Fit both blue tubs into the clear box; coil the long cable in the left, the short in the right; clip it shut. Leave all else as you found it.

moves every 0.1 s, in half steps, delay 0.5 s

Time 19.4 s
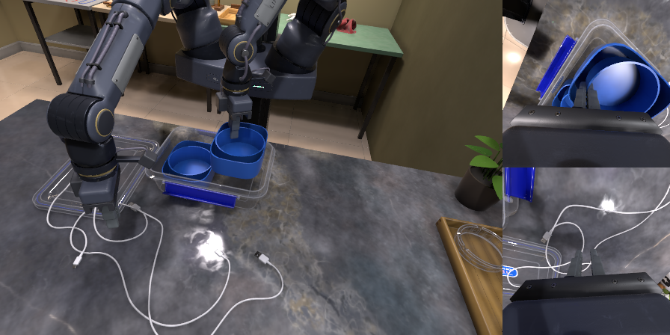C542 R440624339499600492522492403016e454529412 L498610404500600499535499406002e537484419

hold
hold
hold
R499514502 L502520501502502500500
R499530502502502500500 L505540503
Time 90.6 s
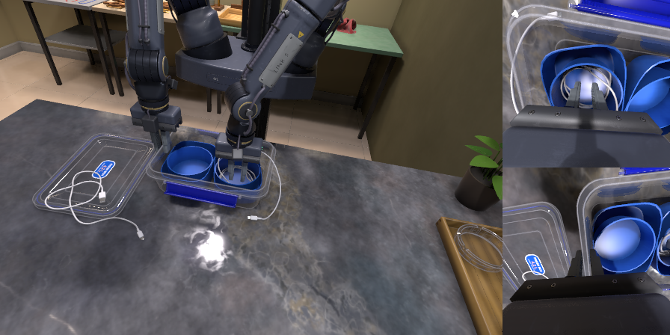C542 R450623400501600500598499481014e449491430 L502636388500600500401500513020e539510400

L501500504500500500540
L501502504500474500540
L501500504500430500540
L501500504500400500540
L501500504500390500530
L501500504500388500500
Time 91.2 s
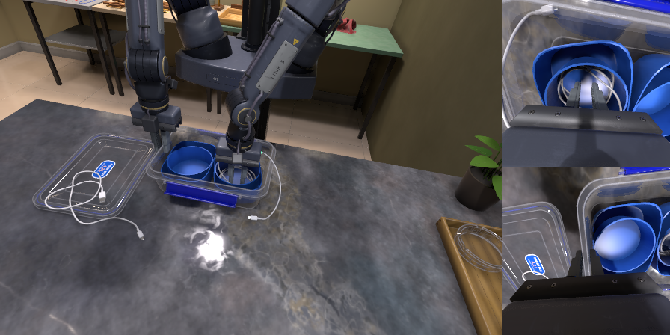C542 R450623400501600500598499481014e449491430 L502638388500600500401500514020e538510400

L501500504500388502500
L501500504500386502500
L499498502500386500500
L499500502500388500500
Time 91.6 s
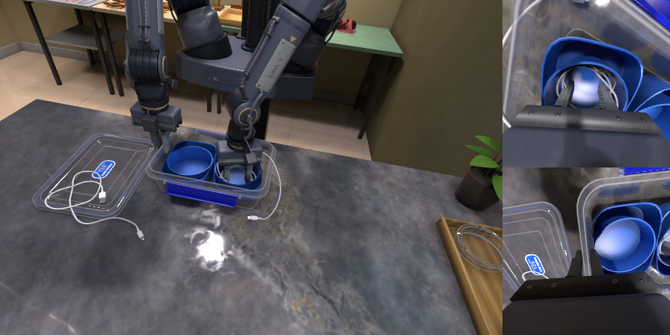C542 R450623400501600500598499481014e449491430 L502638389500600500408500460059e532508403

L500500500500388500500
L500498502500386500500e464498521
L500500502500386500500
L500500502500386500500
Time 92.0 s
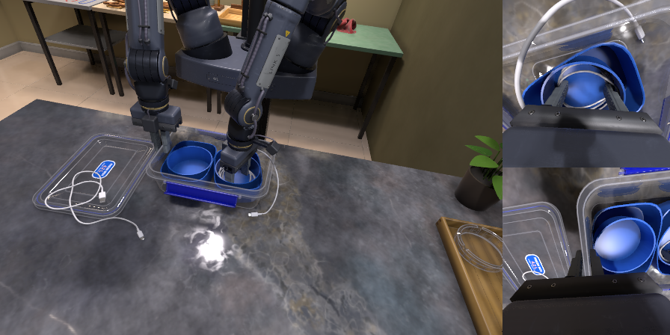C542 R450623400501600500598499481014e449491430 L502638389500600500469500405068e524506407

L502498501500388502500
L500498502500390500500
L500500502500390500500
L500498502500388500500
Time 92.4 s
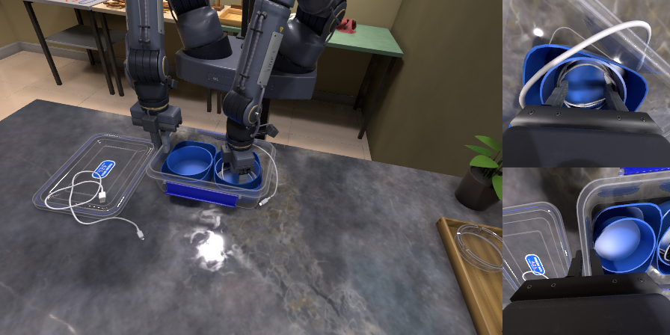C542 R450623400501600500598499481014e449491430 L502638389500600500550500413068e517505411

L502494501500390500500
L500490502500390500500e462502531
L500486502500388502500e461502534
L500488500500412502500e471502525
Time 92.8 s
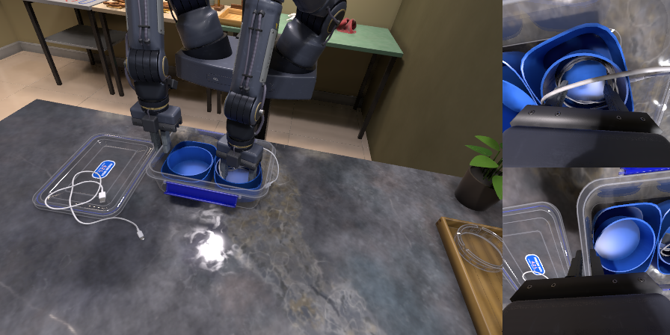C542 R450623400501600500598499481014e449491430 L502638389500600500598500479068e510506416

L500494500500458500500e488502511
L500498502
hold
hold
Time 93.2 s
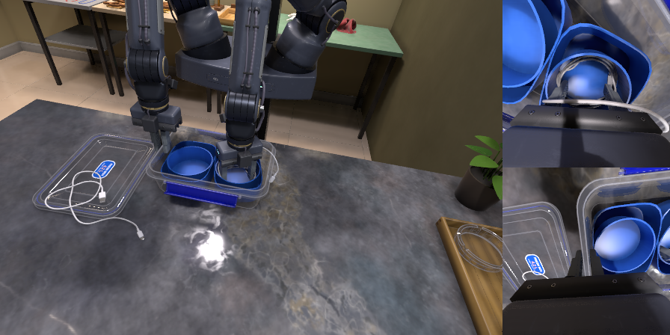C542 R450623400501600500598499481014e449491430 L502637390500600500581500558068e502506422

hold
L502500501500500500490
L502500501500500500490
L500498502500500500490
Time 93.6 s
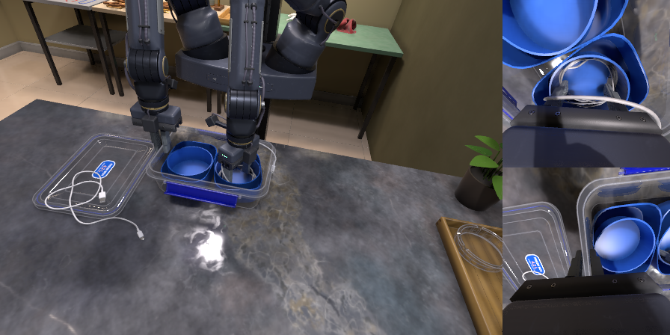C542 R450623400501600500598499481014e449491430 L502635389500600500561500580068e501506424

L500498502
hold
L502500501500500500460
L502500501500500500460
L500498502500500500460
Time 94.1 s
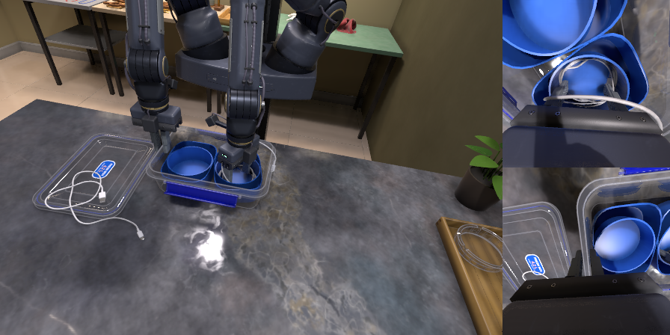C542 R450623400501600500598499481014e449491430 L502635389500600500561500579068e501506424

hold
L500498500498500500467
hold
hold
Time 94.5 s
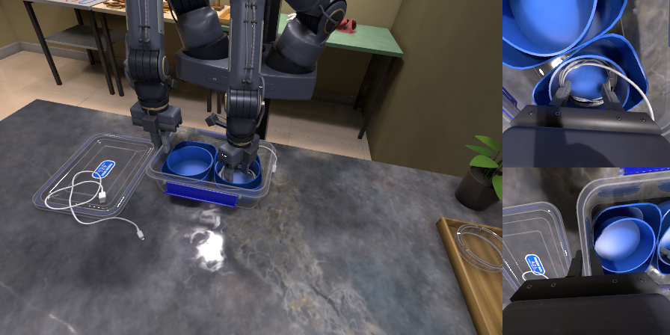C542 R450623400501600500598499481014e449491430 L502635390500600500561500579058e501506423

hold
hold
L500488502
L502470501
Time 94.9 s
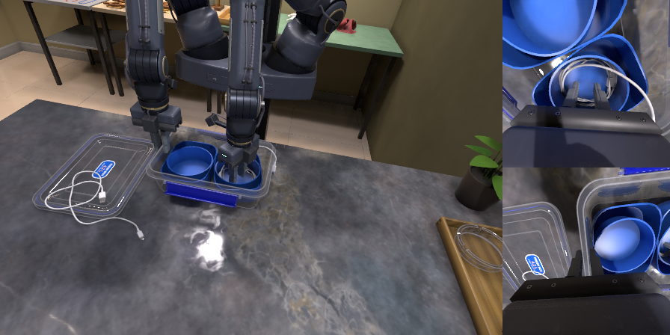C542 R450623400501600500598499481014e449491430 L502635389500600499561501579018e501506424

L502444501
L500424502
L505414503500498500500
L512416506502494500500
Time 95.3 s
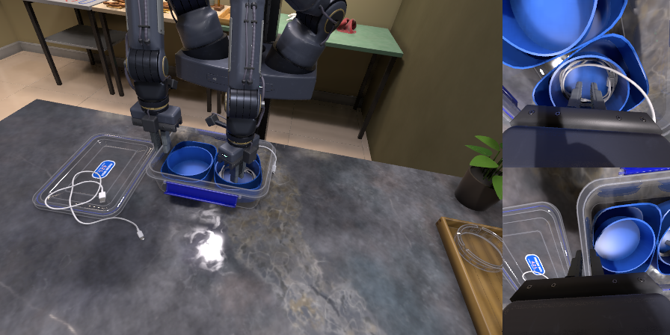C542 R450623400501600500598499481014e449491430 L502635389500600499561501579016e501505424

L516430507502492500500
L518446506500490500500
L514468505
L507486504
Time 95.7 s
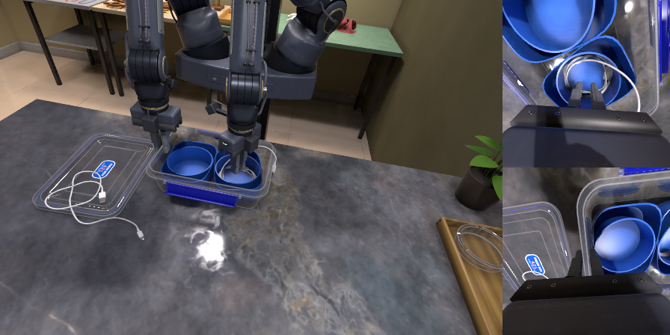C542 R450623400501600500598499481014e449492430 L502622390499600499561501579016e503495432

hold
hold
hold
L517498504500500500508
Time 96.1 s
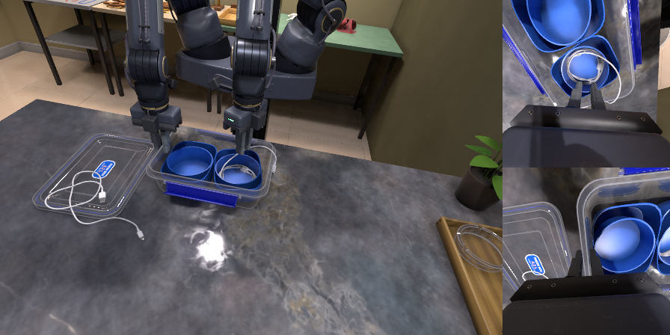C542 R450623400501600500598499481014e449492430 L505609391499600500556501583016e507487438

L539498507
L558496511e526486488
L571496514
L575498515500502500500
L569502515
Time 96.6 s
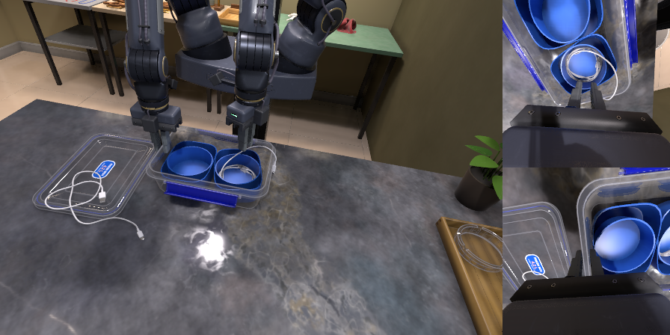C542 R450623400501600500598499481014e449492430 L506608391500600500556500583016e507486438

L547512509
L526520506
L509516502
hold
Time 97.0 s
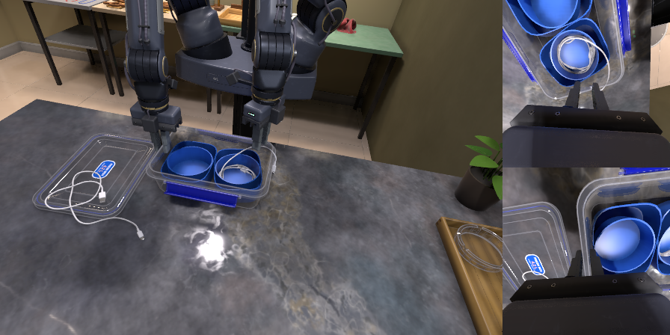C542 R450623400501600500598499481014e449491430 L519607393499600500556500583024e515482435

hold
hold
L501518506500456500506
L502540510500418500500
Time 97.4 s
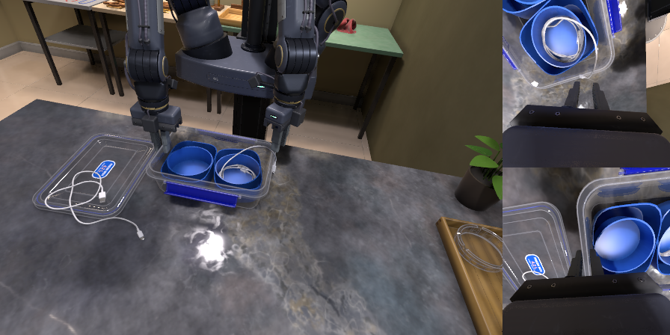C542 R450623400501600500598499481014e449491430 L528610395499600500556500583024e520483430

L502548508500436498500
L501540504500476500500
L500524502
hold
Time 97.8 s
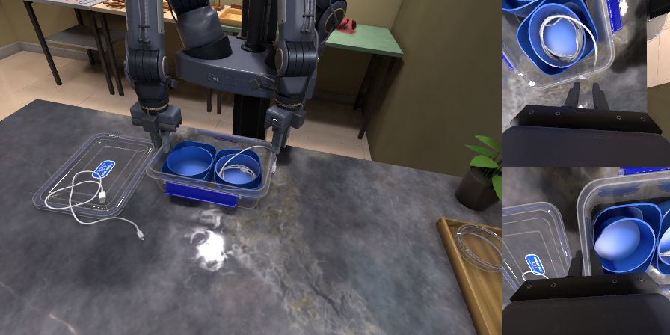C542 R450623400501600500598499481014e449491430 L528612395499600500546500589024e518484430

hold
hold
hold
hold
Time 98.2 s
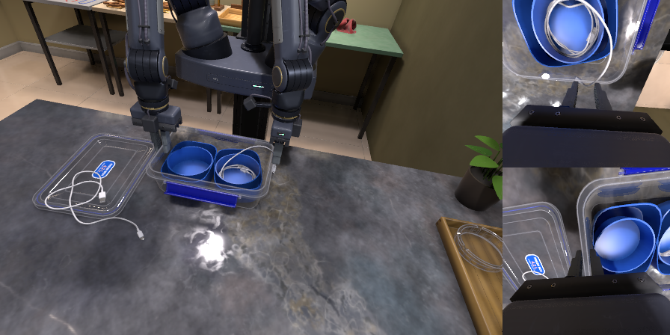C542 R450623400501600500598499481014e449491430 L528621395500600500519500598030e516490425

L500498502500500500470
hold
hold
hold
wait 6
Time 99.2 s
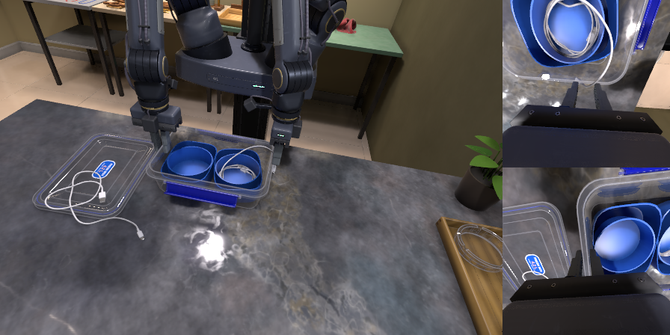C542 R450623400501600500598499481014e449491430 L528620396500600500519500598030e516490425

hold
hold
hold
hold
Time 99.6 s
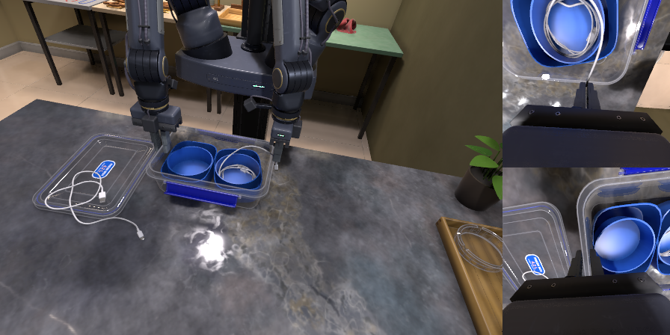C542 R450623400501600500598499481014e449491430 L528621396500600500519500598002e516490425

hold
hold
hold
hold
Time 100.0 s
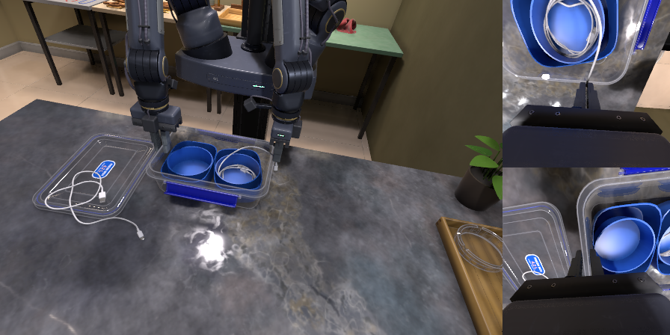C542 R450623400501600500598499481014e449491430 L528621396500600500519500598002e516490425

hold
hold
hold
L502488501
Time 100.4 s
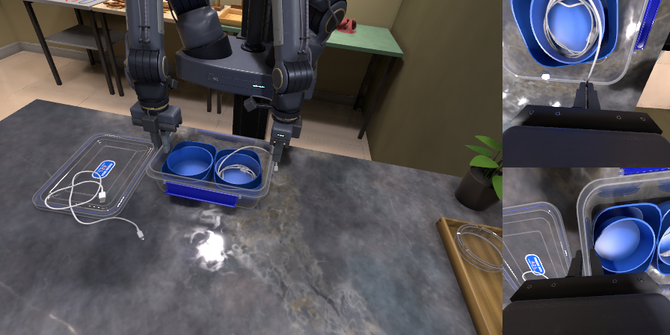C542 R450623400501600500598499481014e449491430 L528621396500600500519500598002e516490425

L502476501500502500500
L500466502500510500500
L498458500500522500500
L495456497504556501500
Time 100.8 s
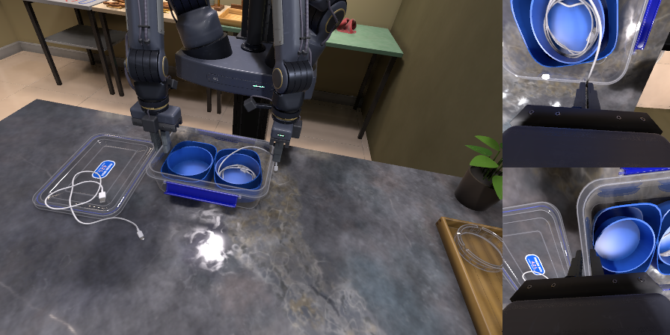C542 R450623400501600500598499481014e449491430 L528621396500600500519500598002e516490425

L490458492507590504500
L484468483508608506500e537484493
L478480474506608509500e533496484
L469488472505608511500
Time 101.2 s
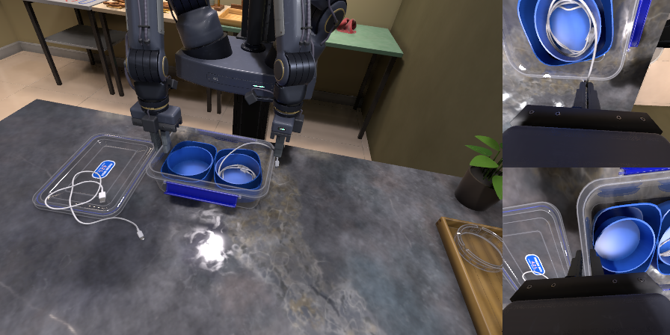C542 R450623400501600500598499481014e449491430 L528614395500600500527500596002e516486429

L465492471505610513500
L461498474503608514500
L458502479504608516500
L455506484502608518500
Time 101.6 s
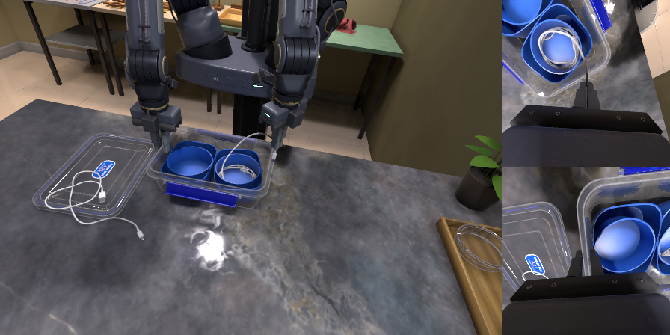C542 R450623400501600500598499481014e449491430 L524607392498600506584499554002e523482429

L456510486501610520500
L457514492501606520500
L456516496501606522500e514534462
L460520505500606525500
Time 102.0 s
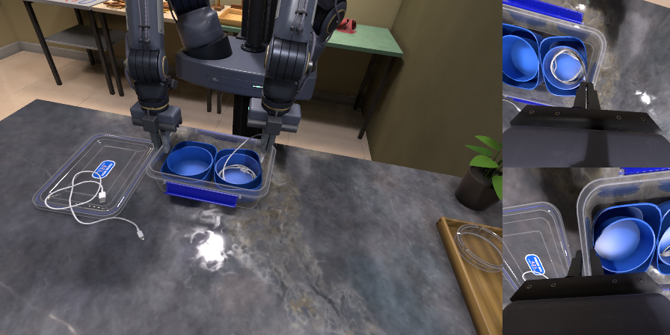C542 R450623400501600500598499481014e449491430 L516607386495599513597508476002e531484422

L466524512498604527500
L473528515499608529500
L480528511497606530500
L486530511497606531500
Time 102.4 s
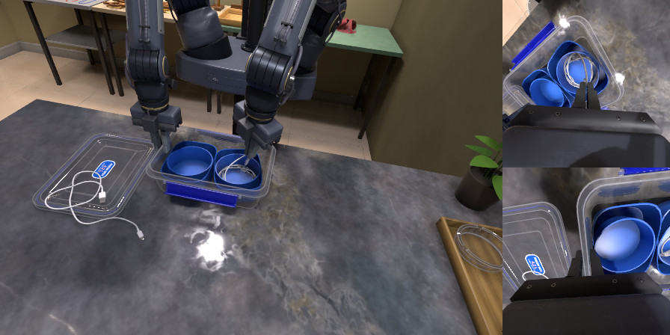C542 R450623400501600500598499481014e449491430 L506610384493598519547520414002e536490414

L492530508495604532500
L495530505496602534500
L497528503496596534500e530552470
L499530502497562521500
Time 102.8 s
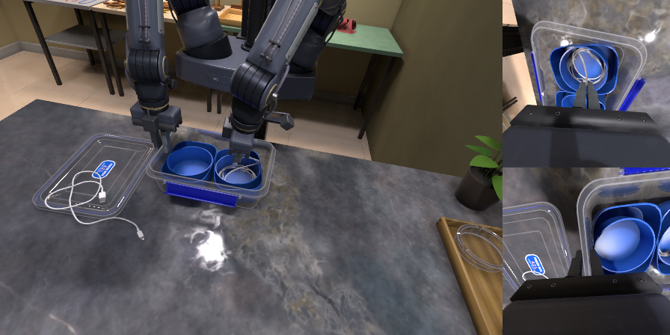C542 R450623400501600500598499481014e449491430 L500615386490596525469521407002e542498406

L499530502498522509500
L499530502
L499528502
L499526502
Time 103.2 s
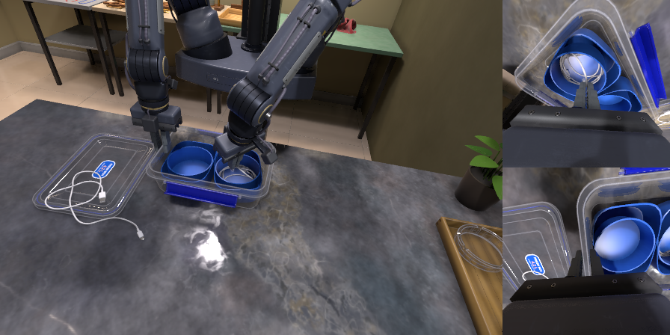C542 R450623400501600500598499481014e449491430 L499622387488594531411503455002e549509399

L500522502
L500512502
L500504502
hold
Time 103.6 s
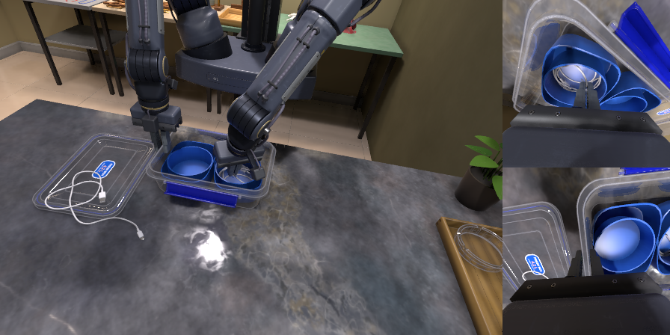C542 R450623400501600500598499481014e449491430 L498629387487594532407499464002e549515397

hold
R500500502500500502514 L500498502500500500514
hold
hold
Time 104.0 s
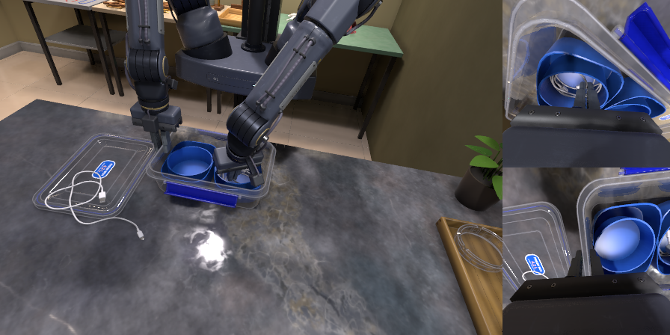C542 R450623400501600500598499481014e449491430 L498632387487594532407499464002e548517396

hold
hold
hold
hold
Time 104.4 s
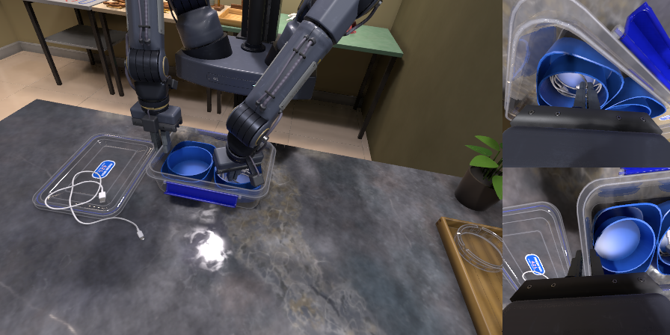C542 R450623400500600500598500481014e450491430 L498632387487594532407500464002e548517396

hold
R500488502 L500488502
R500466502 L500468502
R492444494500496500500 L500444502
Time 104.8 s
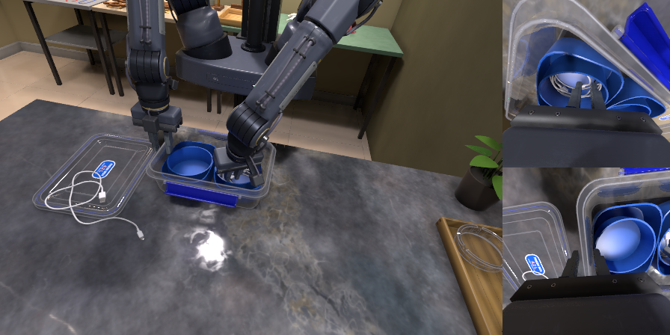C542 R450623400500600500598500481028e450491430 L498632387487594532407500464016e548517396

R479430482500488500500e484464537 L501424504
R458440461500480500500e469480526 L504416509
R436466439500472500500e452510499 L509420522
R420490422500468500500e444534478 L513438528
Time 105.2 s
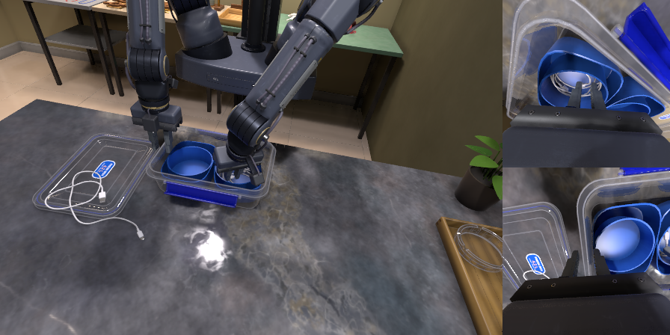C542 R450620400500600500598500481028e450489432 L498629387487594532407500464016e549515397

R415498419500468500500 L515456527
R418506421500468500500 L511474520
R423514426498466500500 L507486511
R439532440498466500500
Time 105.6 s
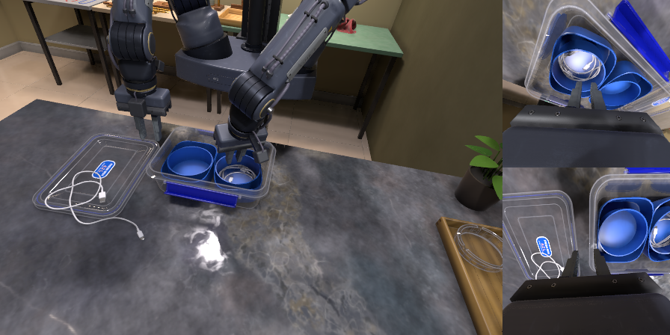C542 R442608392500600500600500495028e444485437 L499613389487594531407499464016e553503402

R460552462498468500500
R481560482498476500500
R494552493 L501500504
R500534500
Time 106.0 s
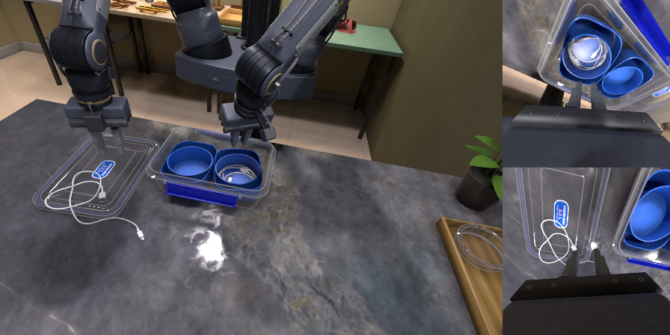C542 R424610375500600501598500519028e432496430 L501606393487594531407499464016e556497406

R502516501500500500500
hold
hold
hold
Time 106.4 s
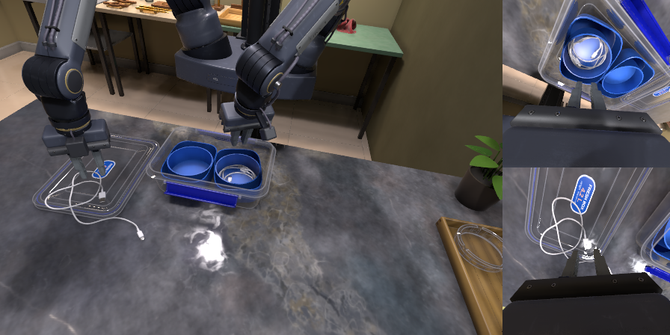C542 R418621369500600500593500536028e427508425 L501606393487594532407500464016e556497406

R500516502498502500493 L508500500500500500512
R500538502 L516500498500498498500
R502548501500502500500 L521502495501486494500
R502548500500502500500 L525502494499468488500
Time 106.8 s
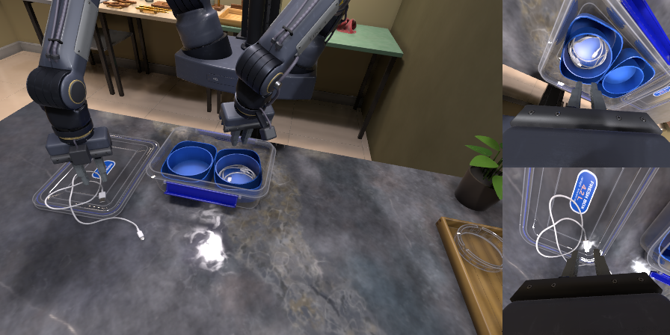C542 R418624369500600500593500536028e427509424 L501606393487594532407500464016e556497406

R502540500 L532502495499440478500
R500532502 L537502493497414472500
R500516502 L541504490497400470500
L545506489497400470500
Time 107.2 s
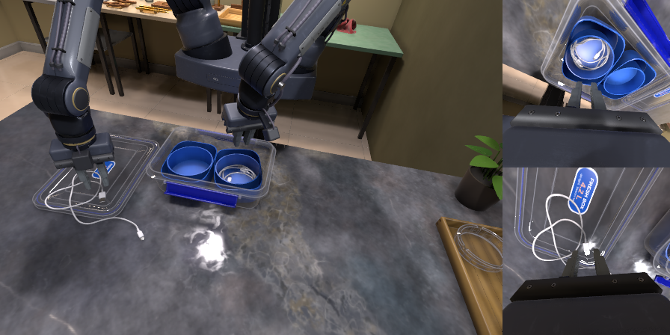C542 R418630369500600500594500535021e427514422 L504607392488594531408502460016e557496406

L543506490497398472500e462476523
L539506491494398475500
L531510493493398477500
L525516492493396481500
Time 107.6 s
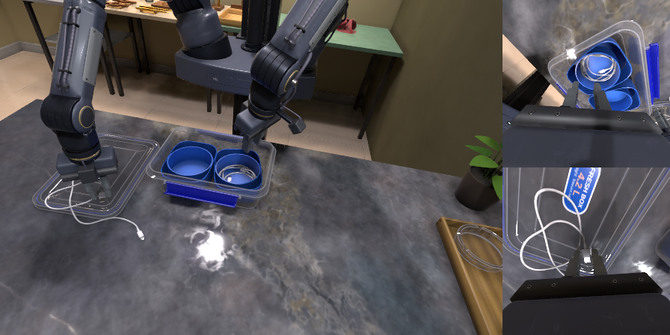C542 R419637369500600500594500534021e427519420 L511608390490597524446515417028e554490411

L517520494492396483500
L512522497491398486500
L508522498491396488500
L505524497489398490500
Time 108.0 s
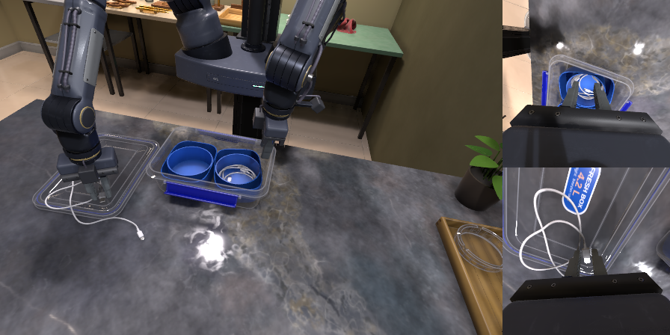C542 R419637369500600500594500534021e427519420 L520610388494599514522515404028e546485416

L501524498490428494500
L500524500495460497500
L502524501498482500500
L502522501
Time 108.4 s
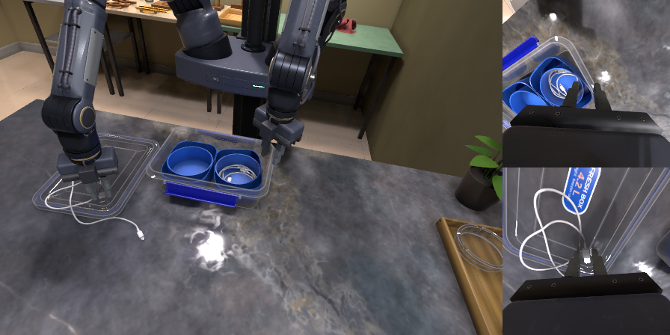C542 R419637369500600500594500534021e427519420 L522614387498600505584504446028e534486418

L500518502
L499512502
L500506502
hold
